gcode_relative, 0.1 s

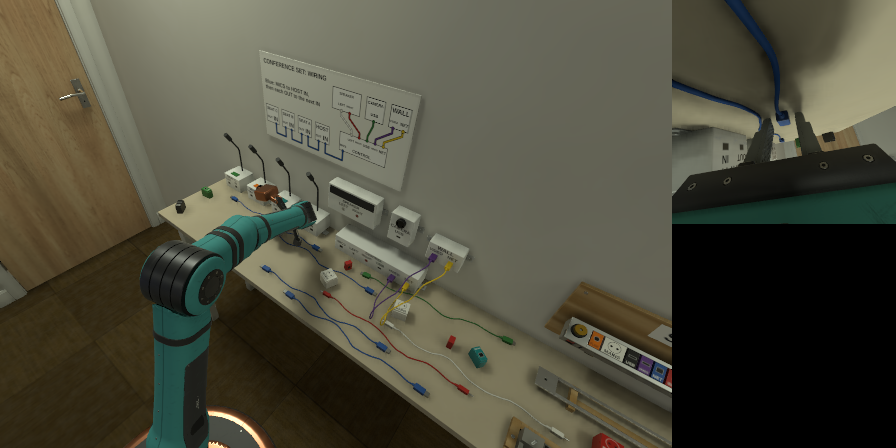R 663 485 18, -16 71 -69, -98 -21 0, 31. Base. Camera 180 -367 880, 53 54 -65, 74 -67 5

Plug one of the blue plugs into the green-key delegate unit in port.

G91 G1 X0.2 Y-0.1 Z-0.3 A0.2 B-0.1 C0.0 S30.9
